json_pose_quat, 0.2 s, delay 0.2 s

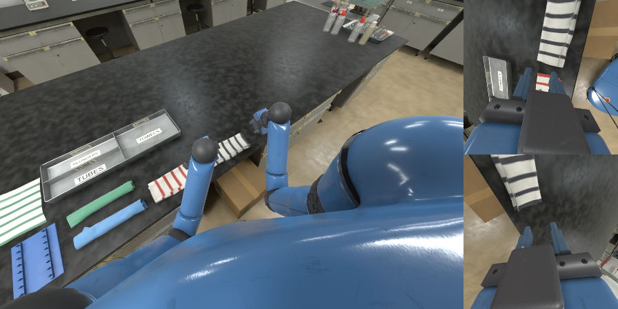R 518 -313 974, 54 3 -84, 83 16 53, 38. L 472 -65 974, 55 -11 -83, -83 -15 -53, 38. Base. Head -21 59. Camera 93 -25 1542, 48 -19 -86, -36 -93 0
{"right": {"position": [0.518, -0.313, 0.974], "rotation": [0.204, 0.621, 0.732, 0.192], "gripper": 0.038}, "left": {"position": [0.472, -0.065, 0.974], "rotation": [0.148, -0.715, 0.635, -0.254], "gripper": 0.038}, "base": [0.000, 0.000, 0.000], "head": [-0.372, 1.030]}

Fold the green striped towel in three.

{"right": {"position": [0.518, -0.313, 0.994]}, "left": {"position": [0.472, -0.065, 0.994]}}
